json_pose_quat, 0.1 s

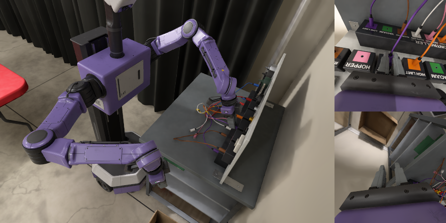R 539 -296 935, 21 21 -95, -72 70 0, 27. L 655 109 975, 44 2 -90, -4 100 1, 12. Base. Camera 700 -607 1674, -34 61 -72, 82 56 8
{"right": {"position": [0.539, -0.296, 0.935], "rotation": [0.139, -0.385, 0.911, 0.057], "gripper": 0.027}, "left": {"position": [0.655, 0.109, 0.975], "rotation": [0.223, -0.019, 0.975, 0.007], "gripper": 0.012}, "base": [0.000, 0.000, 0.000]}

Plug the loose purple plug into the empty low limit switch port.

{"right": {"position": [0.543, -0.297, 0.932], "rotation": [0.137, -0.385, 0.911, 0.058]}, "left": {"position": [0.667, 0.111, 0.974], "rotation": [0.239, -0.020, 0.971, 0.006], "gripper": 0.000}}
